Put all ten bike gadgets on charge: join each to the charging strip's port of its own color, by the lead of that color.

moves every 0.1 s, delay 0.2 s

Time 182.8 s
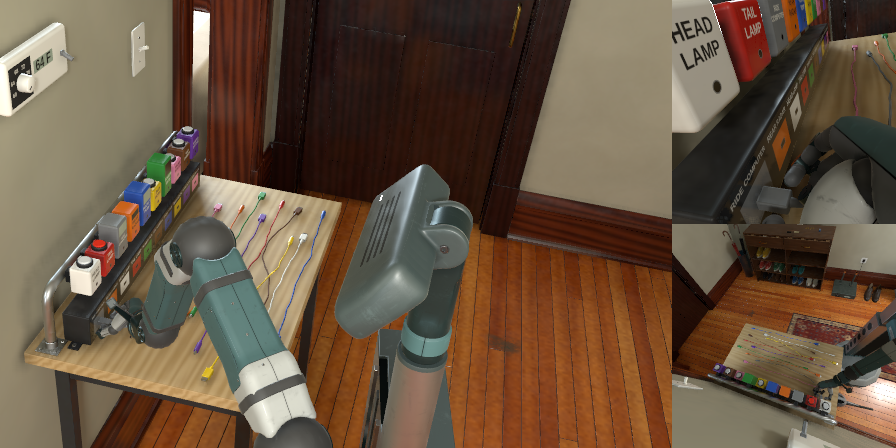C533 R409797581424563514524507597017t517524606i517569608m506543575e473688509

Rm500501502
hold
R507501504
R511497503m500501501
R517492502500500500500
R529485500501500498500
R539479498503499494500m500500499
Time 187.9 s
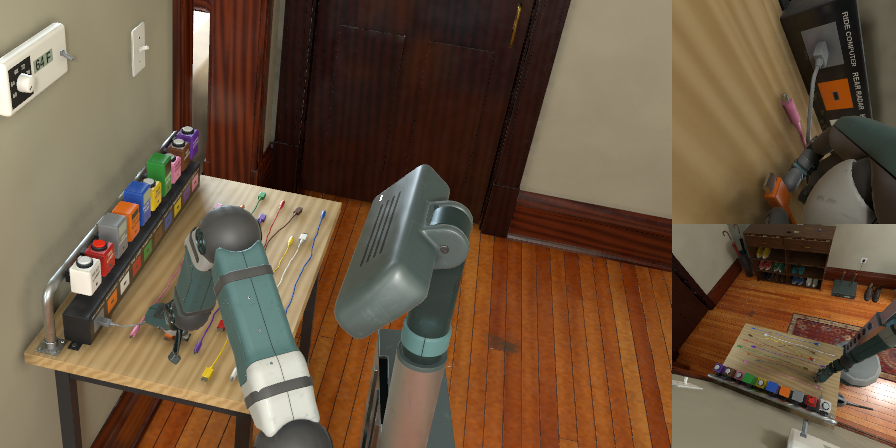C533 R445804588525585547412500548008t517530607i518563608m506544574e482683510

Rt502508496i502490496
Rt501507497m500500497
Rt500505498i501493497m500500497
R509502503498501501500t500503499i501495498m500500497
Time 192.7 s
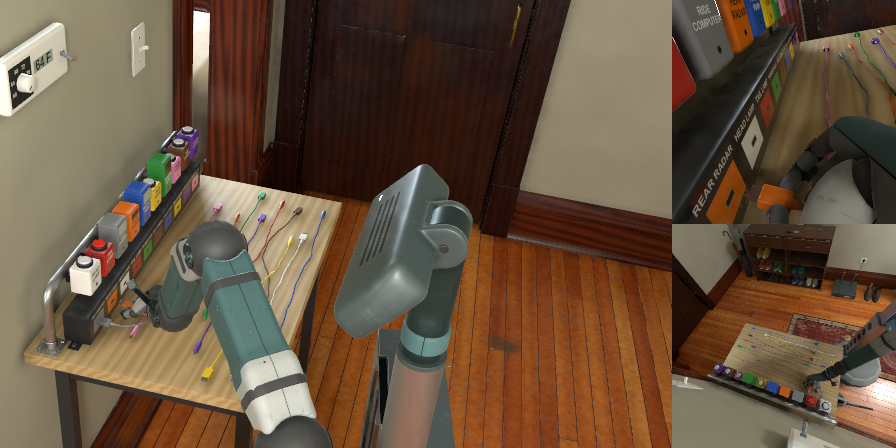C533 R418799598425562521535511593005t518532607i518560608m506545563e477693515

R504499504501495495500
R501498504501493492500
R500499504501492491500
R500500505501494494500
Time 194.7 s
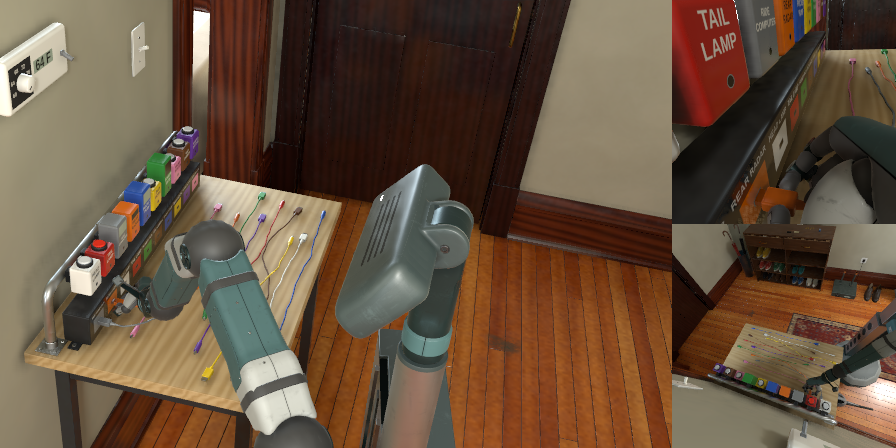C533 R413797599431571515525504597005t517533606i519560608m506545564e476693514

R499500504500499502500
R499500505
hold
hold
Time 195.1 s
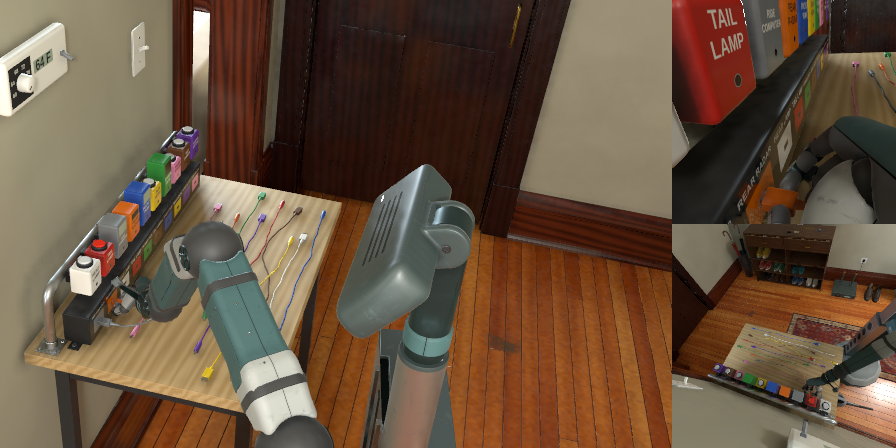C533 R411797599430570516524502597005t516533607i518560608m506545563e475693514

hold
R506500503
R509500502
hold
hold
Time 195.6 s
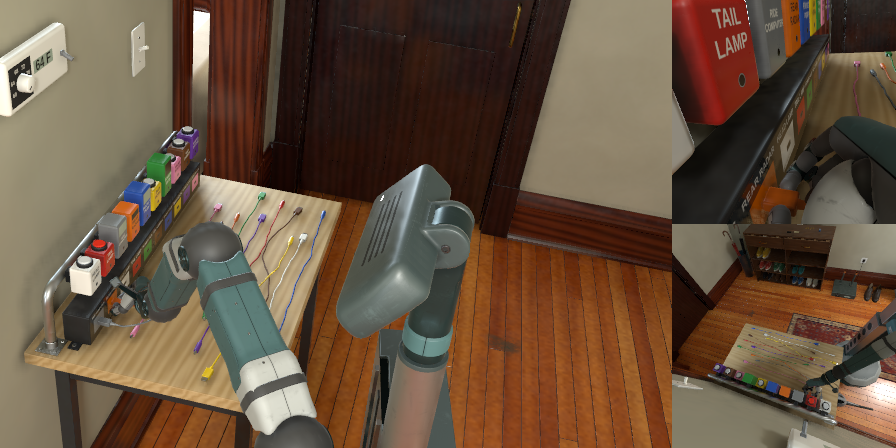C533 R411797599430570516524502597005t516533606i518560608m506545563e475694514

Rt504518490i504481488
R508500502t501507497i501493497
Rt500499500i500501500
Rt500497500i500503500
Rt500494500i500505499
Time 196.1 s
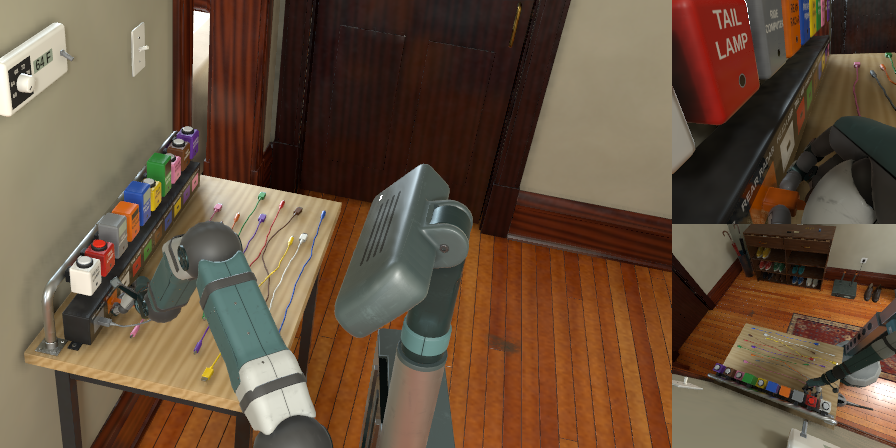C533 R411797599430570516524502597005t516533607i518561608m506545563e475693514

Rt500491500i499509499m500499505
Rt501494500m500499506
R509501504500500501500i499503500m500500506
Rm500500507
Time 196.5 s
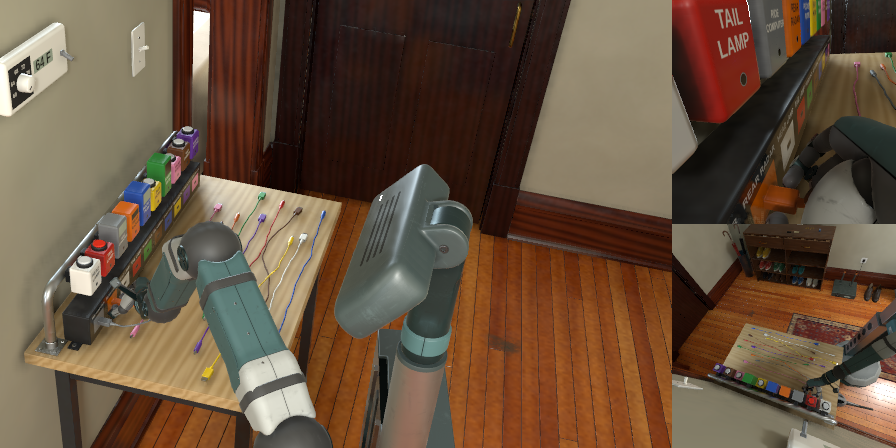C533 R411797598430570516524502597016t516526606i518569608m506544565e475693514

R508501503m500500507
Rm500499506
Rm500501505
hold
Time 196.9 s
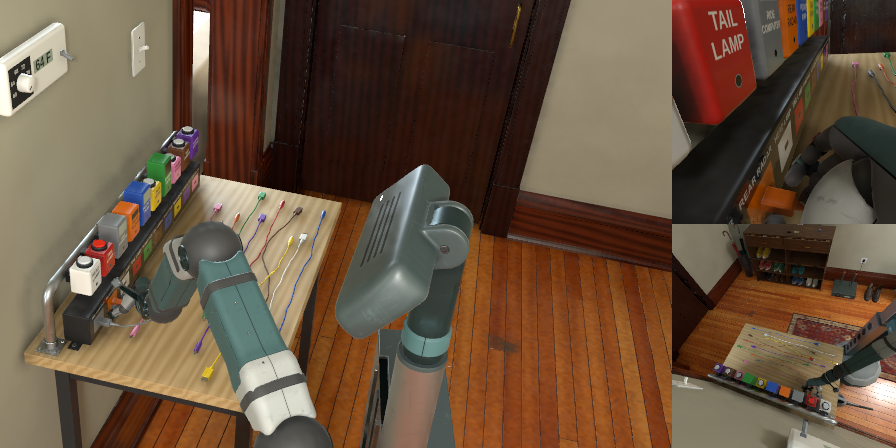C533 R412797598430569516524502597017t517524606i517570608m506543573e475693514

R511498503
R517492501499500500500
R527484498500500498500m499500500
R536478496502499495500m500500498
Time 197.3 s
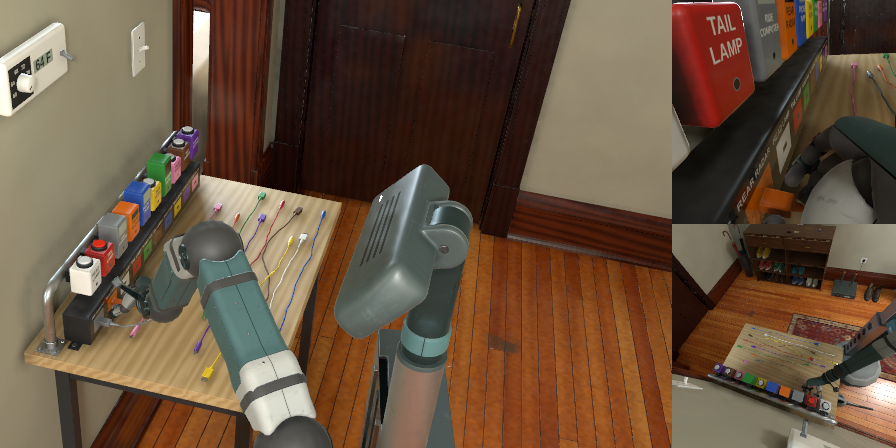C533 R413796598430570516525502597018t517524606i517570608m506544576e475693514

R543480496506494487500
R545485495509488480500
R546490495510485475500
R545491495510484474500
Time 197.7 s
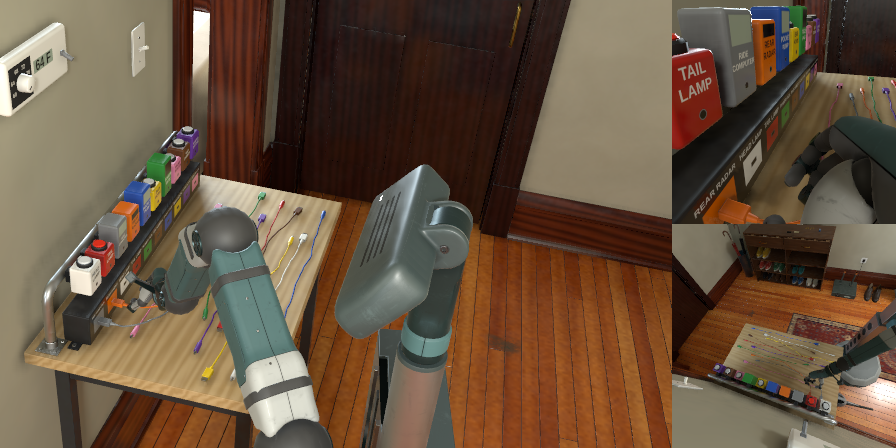C533 R423789596436575518522496597018t517524606i517570608m506544575e481684510

R545493496510483473500
R543496496510483473500
R541499497509483474500
R540501497508483474500
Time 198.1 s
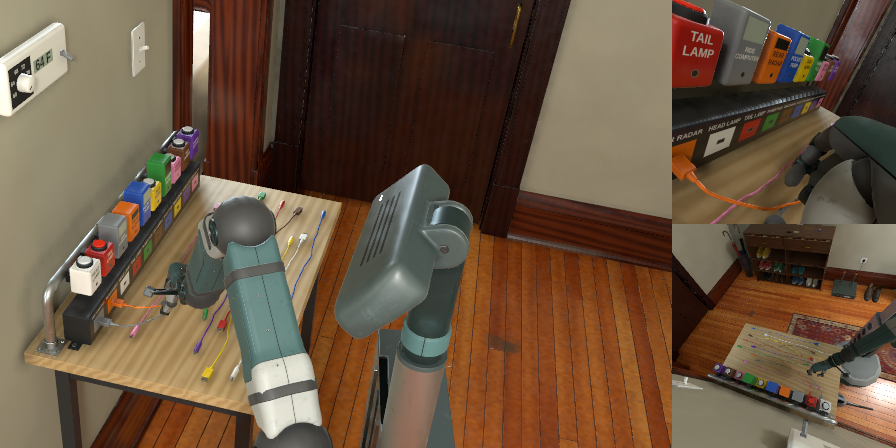C533 R441785593466592521492475596018t517524606i517570608m506544575e488676506

R538502498508482474500
R537504497508482474500
R536506497507482474500
R535506498507482474500
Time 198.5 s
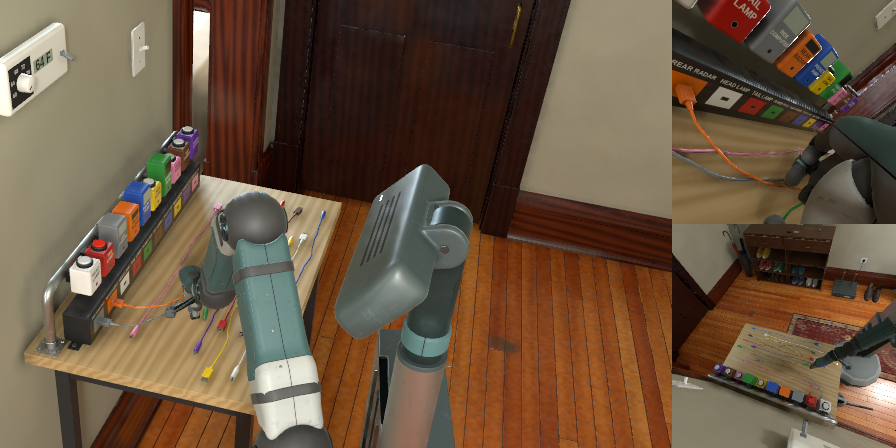C533 R454786591496595530459471587018t517524606i517570608m506544575e492672504

R535508498507481474500
R534509498506481474500
R531509498505483477500
R527508499505485481500
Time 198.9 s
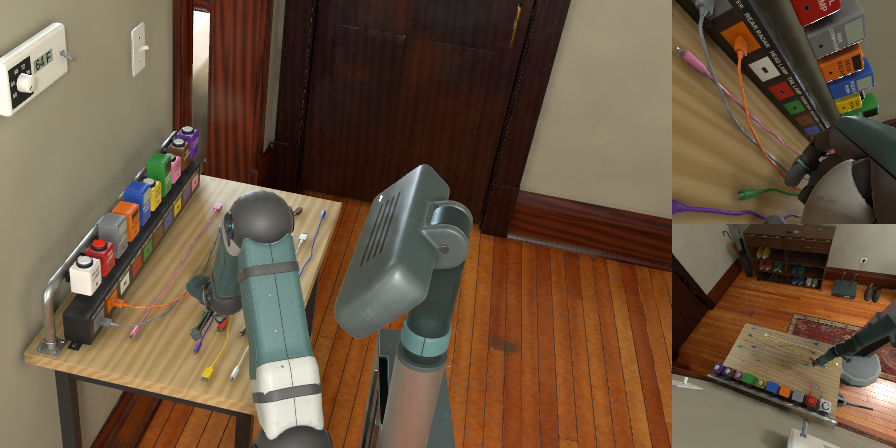C533 R465788590521588543430483570018t517524606i517570608m506544575e495671504

R523506500503489486500
R519505501502493491500
R515502502
hold
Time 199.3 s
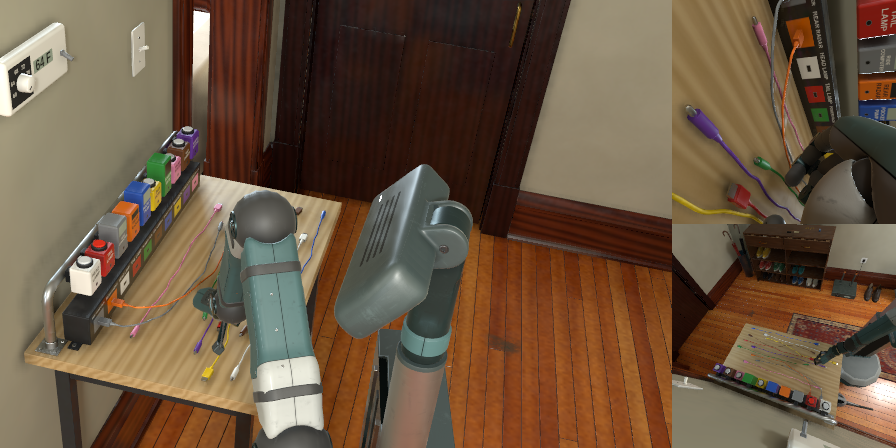C533 R471790589534577553417499555018t517524606i517570608m506544575e496671505

hold
hold
R510503508
R510507514
R510514523499500501500
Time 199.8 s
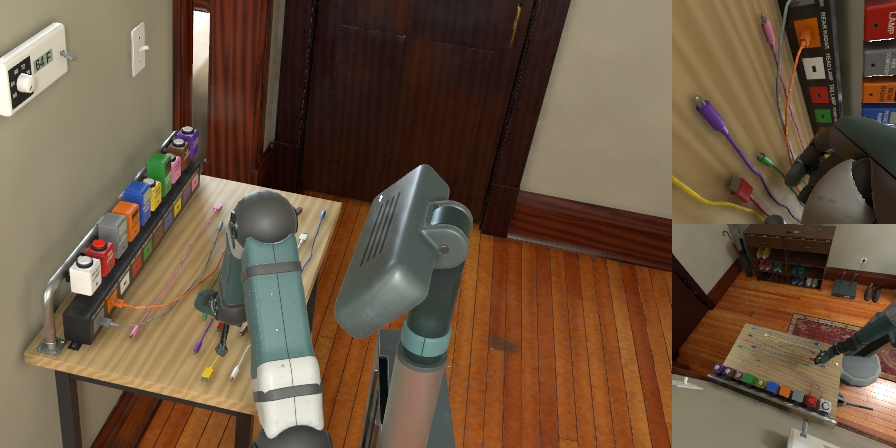C533 R472791589535576554416500554018t517524606i517570608m506544575e496672505

R509519527499501501500
R509523522
R509523512
R508518505
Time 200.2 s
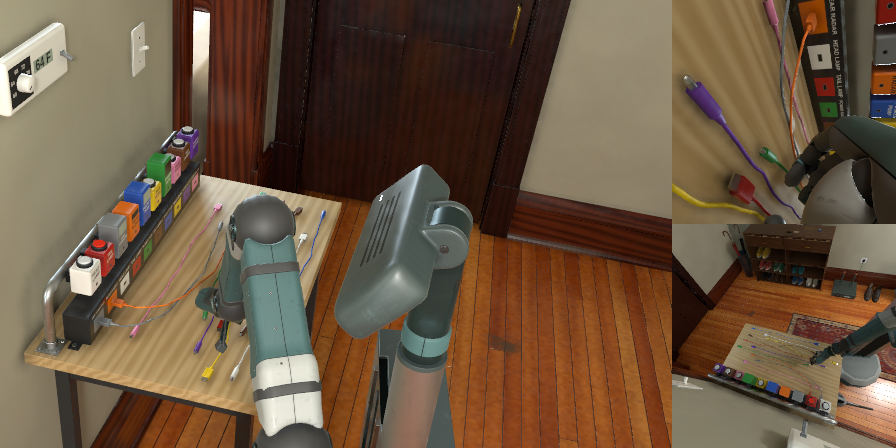C533 R472795597536577553417500555018t517524606i517570608m506544575e495677511

R506512503
R503506503500498501500
R502503504
R503503503500498500500
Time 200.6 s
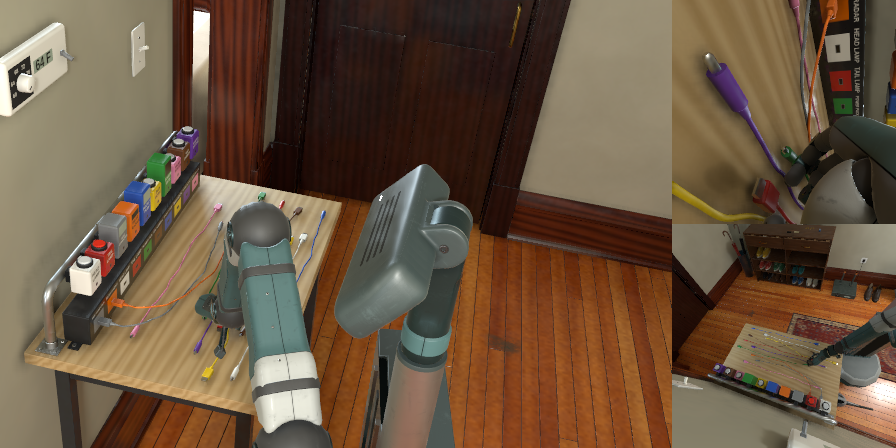C533 R471803600536577553417500556018t517524606i517570608m506544575e494683515

R506506503
R508506503
hold
hold
